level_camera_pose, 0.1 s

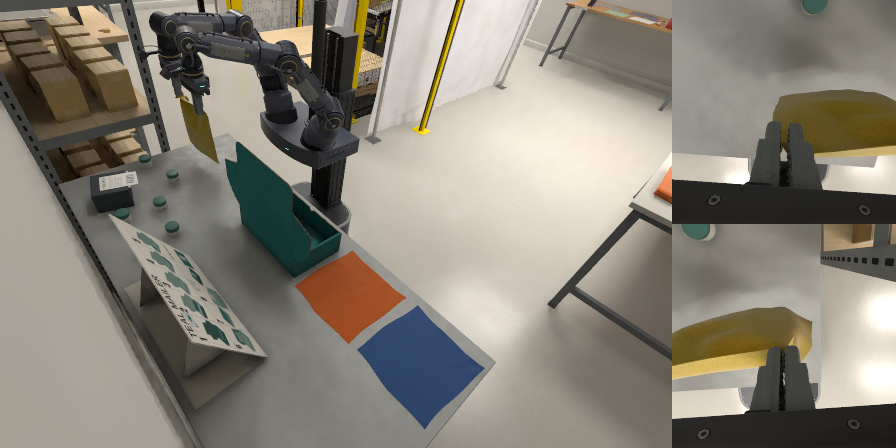R -521 617 1280, 0 100 -1, -68 0 74, 2. L -408 612 1147, 0 100 0, -67 0 74, 5. Base. Camera 885, 7 69 72, 99 -10 0
R370654570500600499432500574002 L398653537500600500433500574005 B500500500

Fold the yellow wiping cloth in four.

R369654570499600500433500574000 L398653536500600500433500574007
